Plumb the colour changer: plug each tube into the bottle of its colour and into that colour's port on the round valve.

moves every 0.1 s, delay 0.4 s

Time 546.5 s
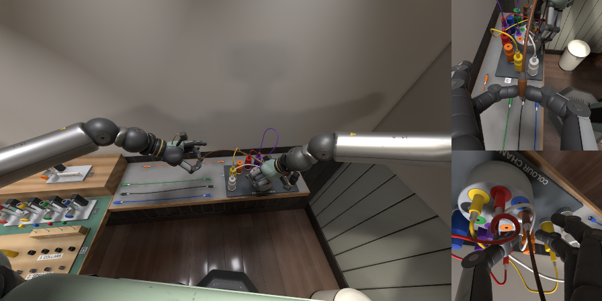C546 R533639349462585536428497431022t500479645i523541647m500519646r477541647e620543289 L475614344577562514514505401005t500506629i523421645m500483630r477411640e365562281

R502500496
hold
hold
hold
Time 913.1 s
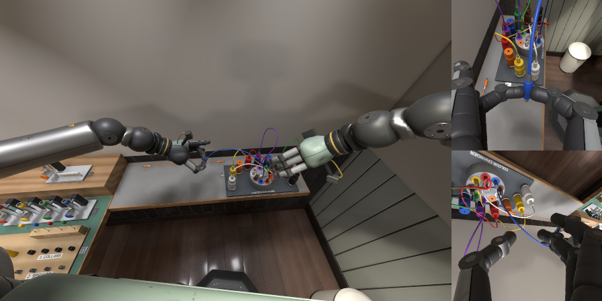C546 R543594329444578528430474433029t500476644i523541647m500523647r477541646e638538258 L479614345578561515515505401004t500512629i523417644m500491630r477422645e366556285

R448504501492520508500e448481553
R448504501493521508500
R451504502493520507500
R459506512495516506500
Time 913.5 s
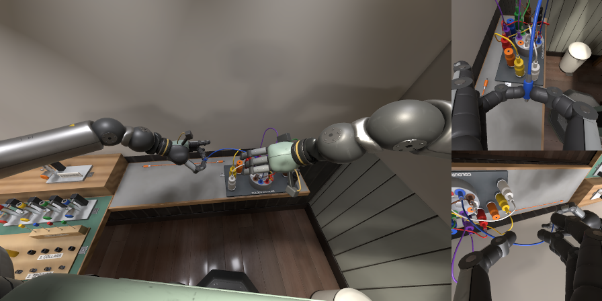C546 R518593325447575540416455470029t500476644i523541647m500523647r477541646e628530276 L479614345578561515515505401004t500512629i523417644m500491630r477422645e366556285

R470509522497511504500
R483513527498505502500e481511514
R492514526e492514509
R493514521500500501500e494516508
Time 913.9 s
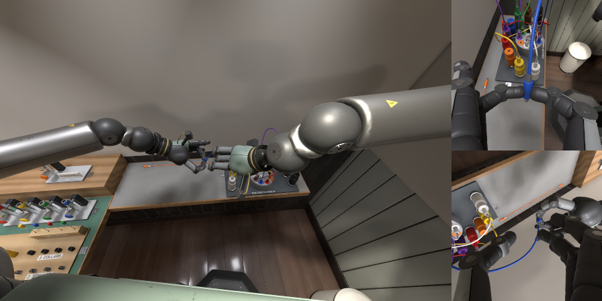C546 R496595326452574547417444502029t500476644i523541647m500523647r477541646e603522297 L479614345578561515515505401004t500512629i523417644m500491630r477422645e367556285

R491515515e492514508
R491514512
R492510509
R496506505
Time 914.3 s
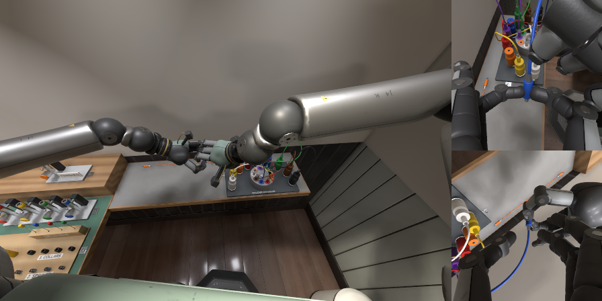C546 R487599336454574549419442512029t500476644i523541647m500523647r477541646e592525304 L480614345578561515515505401004t500512629i523417644m500491630r477422645e367556285

hold
hold
hold
hold
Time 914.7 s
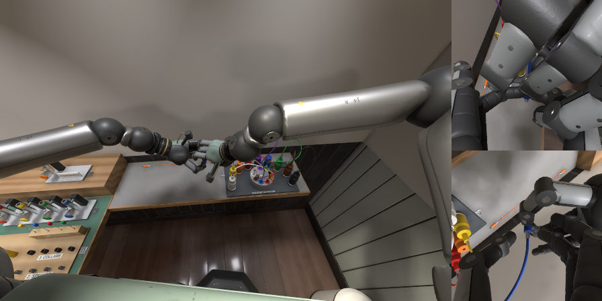C546 R482606344454574549420442512029t500476644i523541647m500523647r477541646e588530308 L479614345578561515515505401004t500512629i523417644m500491630r477422645e367556284

hold
R501497499499499500500
R502496499498499501500
R502496499498499501500
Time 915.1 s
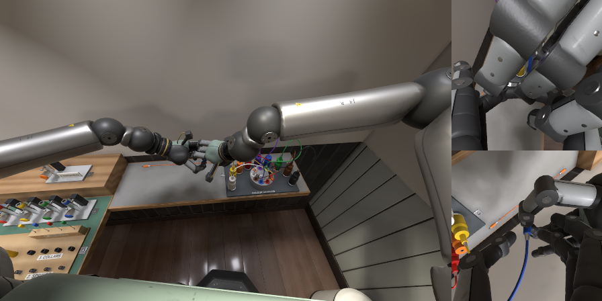C546 R482607344453574549420441512029t500476644i523541647m500523647r477541646e587531308 L479614345578561515515505401004t500512629i523417644m500491630r477422645e366556285

hold
R501499499
hold
Rt500509501m500492500
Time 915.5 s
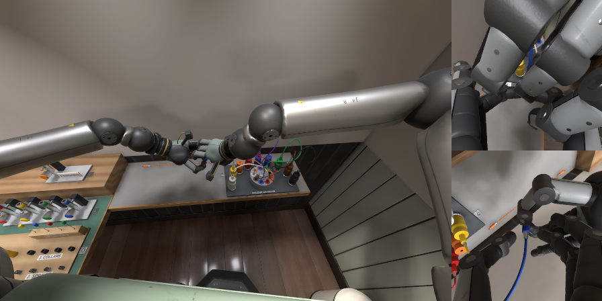C546 R482606344452574547420441512029t500476644i523541647m500523647r477541646e588530307 L480614345578561515515505401004t500512629i523417644m500491630r477422645e367556284

Rt500514500m500490500
Rt500513500m500490500
Rm500489499
hold
Rt500505500m500494499
Rt500507499m500494498
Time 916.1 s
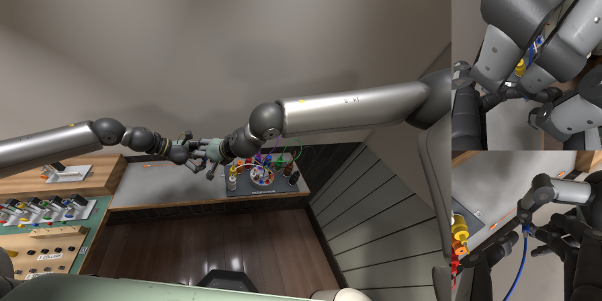C546 R482606344452575546420441512018t500481645i523541647m500518647r477541646e589530307 L479614345578561515515505401004t500512629i523417644m500491630r477422645e367556284

Rt500509499m500491497
Rt500509498m500488495
Rt500509496m500485493
Rt500509495m500484492
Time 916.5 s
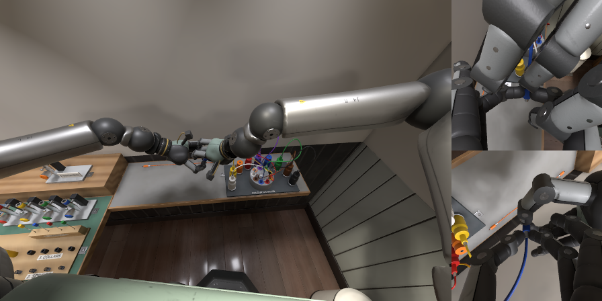C546 R482606344452575546420441512003t500488645i523541647m500510647r477541646e589530307 L479614345578561515515505401004t500512629i523417644m500491630r477422645e367556284

Rt500509493
hold
Rt500504498i500526500m500496498r500526500
R501499499t500510497i500557486m500488495r500557487
Rt500512495i500544491m500485493r500545491
Rt500513495i500519494m500482492r500530492
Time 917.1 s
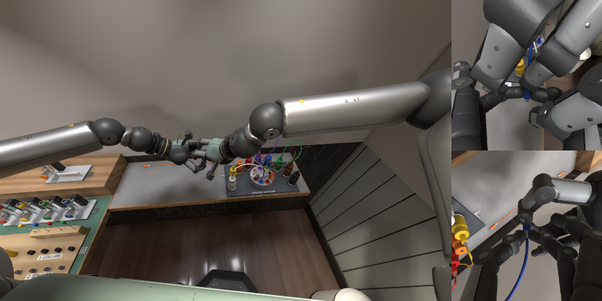C546 R482606344452575546420441512001t500490646i523541647m500509647r477541646e589530307 L479614345578561515515505401004t500512629i523417644m500491630r477422645e367556284

Rt500512495i500503499m500476489r500521493
Rt500513493i500501500m500473486r500518493
Rt500515492i500501500m500470484r500518494
Rt500517491i500501500m500467482r500518494
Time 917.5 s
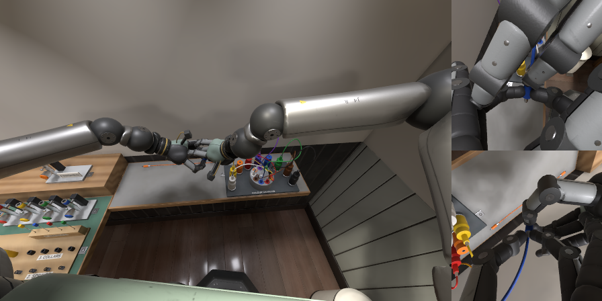C546 R483606344453575546420442513002t500492644i523580644m500512647r477562650e589531307 L479614346578561516516505401004t500513629i523412641m500491631r477422645e366556284

Rt500519489i500501499m500465479
Rr500519494
Ri500501499r500519494
hold
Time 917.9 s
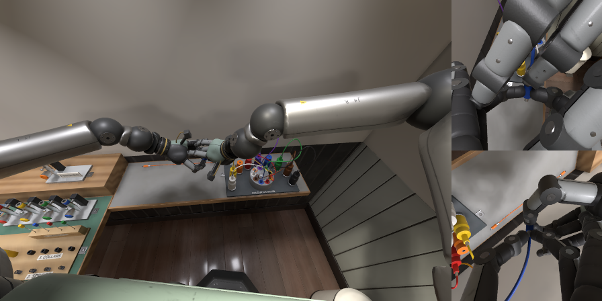C546 R483606344453575546420441513000t500494644i523577646m500512647r477560651e589531307 L479614346578561515516505401004t500513629i523412641m500491631r477422645e366556284

hold
hold
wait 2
Ri500499500r500502498
Ri500487504r500499499
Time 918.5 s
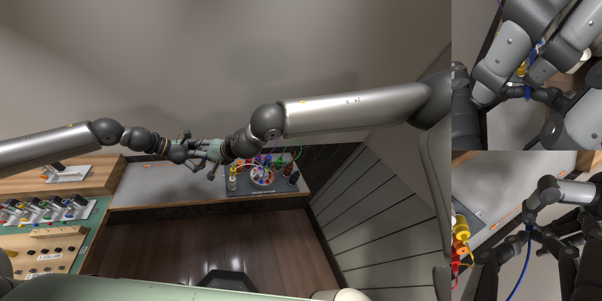C546 R483606344452575546420441512000t500494644i523576646m500511647r477559651e589531307 L479614346578561515516505401004t500513629i523412641m500491631r477422645e366556284

Rm500466480r500499499
Ri500488504r500498499
Ri500491502r500498499
Rr500497499
Ri500495500r500496499
Ri500496500r500496499
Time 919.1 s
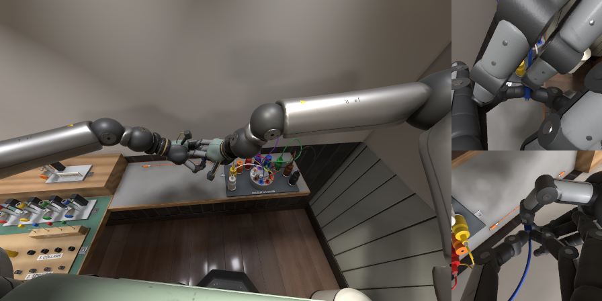C546 R482606344452575546420441512000t500494644i523567649m500511647r477553651e589531307 L479614345578561515515505401004t500513629i523414642m500491630r477422645e366556284

hold
hold
hold
hold
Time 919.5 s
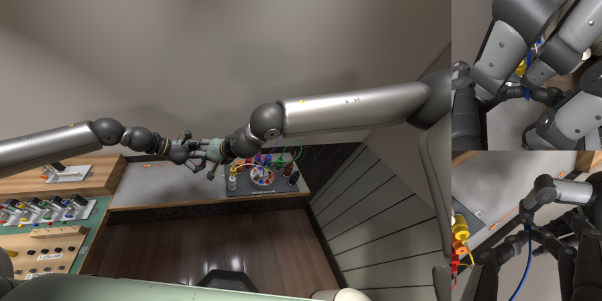C546 R482606344452575546420441512000t500494644i523558651m500511647r477549650e589531307 L479614345578561515515505401004t500513629i523416643m500491630r477422645e366556284

hold
Rt500490500i500498499m500505499r500498499
Rt500492498
Ri500498499r500498499
Rt500492497i500497499m500507500r500497499
Rt500489499i500496499m500506501r500497499
Rt500490502i500496499m500504501r500497499
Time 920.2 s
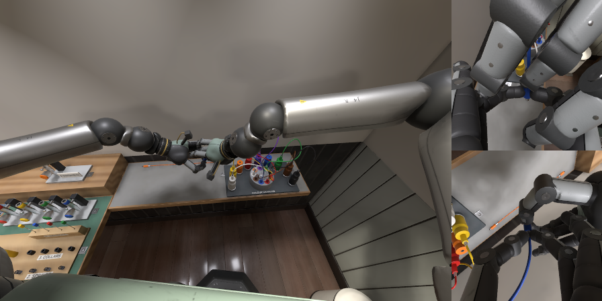C546 R482606344452575546420441512001t500493644i523555650m500511647r477546649e589530307 L479614345578561515515505401004t500513629i523416643m500491630r477422645e366556284

Rt500495504i500496499
Rt500499503i500496499
Ri500495499
Ri500495499
